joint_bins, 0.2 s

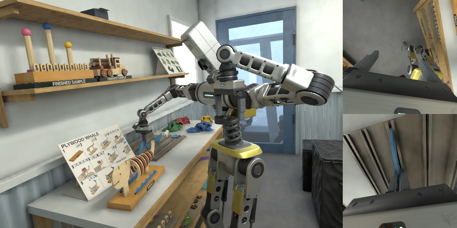R joints 70 93 -97 91 -90 63 -43, 311 -550 83, 1 0 -100, 66 -75 1, 5. L joints 163 84 -123 130 -58 115 -129, 248 328 390, 0 0 -100, 0 -100 0, 110. Torso joints 472. Base. Camera 756 973 553, -40 -90 -18, -91 41 -9

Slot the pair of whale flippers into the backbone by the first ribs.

130 131 131 131 127 133 128 1 128 128 128 128 128 128 128 255 128 128 128 128
